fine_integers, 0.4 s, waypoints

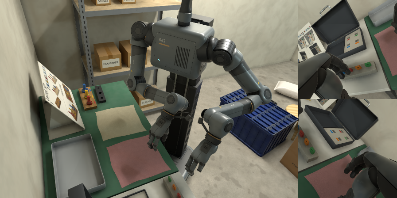R 421 111 113, 1 -1 -100, 98 -21 1, 55, tips 17 11 124, 27 83 125, 6 83 125, -13 40 66. L 456 309 131, 0 0 -100, -98 20 0, 56, tips 17 -11 124, 27 -82 125, 6 -83 125, -13 -40 67. Base. Camera 1049 396 915, -69 -39 -62, -52 85 5
42097,11148,11264,24313,19730,4,5536,1683,1096,12412,2683,8293,12526,560,8270,12477,-1312,4035,6626,45570,30854,13075,-19850,24292,3,5557,1728,-1070,12368,2679,-8246,12483,560,-8308,12463,-1310,-4031,6704,0,0,0

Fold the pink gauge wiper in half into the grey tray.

42071,11118,11284,24314,19734,15,5556,1690,1076,12411,2652,8316,12526,560,8276,12473,-1336,4073,6597,45552,30822,13106,-19845,24285,3,5570,1716,-1043,12410,2672,-8267,12483,560,-8326,12465,-1291,-4030,6674,29,4,-2308
